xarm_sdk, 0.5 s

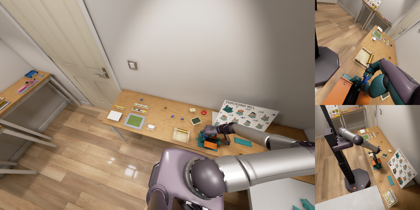R 397 -135 930, 0 -5 -100, 2 100 -5, 20, tips 16 29 124, 24 65 125, 6 65 125, -10 43 56, -22 42 51. Base. Camera 10 171 1821, 53 16 -83, 28 -96 0
arm.set_servo_cartesian([396.7, -135.3, 929.5, -177.3, -0.2, 179.1])
arm.set_gripper_position(181)
arm.move_thumb(16.0, 29.5, 124.1)
arm.move_index(23.8, 64.9, 125.4)
arm.move_middle(5.7, 64.8, 124.8)
arm.move_ring(-10.3, 43.0, 55.7)
arm.move_little(-22.1, 42.0, 51.0)
base.move(0.0, 0.0, 0.0)

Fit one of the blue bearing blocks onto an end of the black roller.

arm.set_servo_cartesian([396.1, -135.4, 886.4, -177.4, -0.2, 179.1])
arm.set_gripper_position(51)
arm.move_thumb(17.3, 44.8, 119.8)
arm.move_index(22.6, 56.8, 123.0)
arm.move_middle(5.8, 58.1, 122.3)
arm.move_ring(-10.6, 42.4, 55.9)
arm.move_little(-21.4, 41.2, 50.7)
base.move(-0.1, -0.1, 0.0)
